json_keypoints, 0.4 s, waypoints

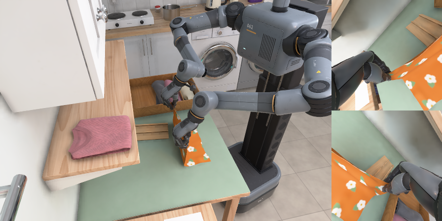R 530 -107 971, -17 -7 -98, 94 -30 -14, 0, tips 15 40 125, 24 51 125, 6 49 126, -14 43 56. L 605 136 969, -10 15 -98, -94 30 14, 0, tips 16 -42 124, 24 -54 126, 6 -49 124, -14 -43 56. Base. Camera 956 689 1699, -34 -69 -64, -88 47 -5
{"right": {"points": [550.2, -98.2, 1088.8, 520.8, -103.5, 972.2, 539.6, -109.6, 969.4], "thumb": [15.2, 39.5, 124.7], "index": [23.8, 50.6, 124.9], "middle": [5.6, 49.0, 125.6], "ring": [-13.5, 42.6, 56.3]}, "left": {"points": [617.2, 117.4, 1086.6, 595.8, 138.6, 970.0, 614.7, 132.6, 967.2], "thumb": [16.0, -42.2, 124.3], "index": [24.1, -53.8, 125.8], "middle": [5.6, -49.4, 124.0], "ring": [-13.5, -42.6, 56.5]}, "base": [0.0, 0.0, 0.000]}

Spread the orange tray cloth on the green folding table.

{"right": {"points": [546.9, -97.0, 1087.5, 520.0, -102.8, 970.3, 538.9, -108.9, 968.0], "thumb": [18.5, 58.0, 118.3], "index": [23.0, 41.4, 121.7], "middle": [5.6, 41.1, 121.2], "ring": [-13.4, 42.7, 56.2]}, "left": {"points": [614.4, 117.8, 1085.3, 594.6, 138.6, 968.3, 613.5, 132.6, 965.8], "thumb": [18.9, -58.9, 118.6], "index": [23.1, -43.8, 122.7], "middle": [5.6, -43.6, 121.0], "ring": [-13.4, -42.2, 56.8]}}
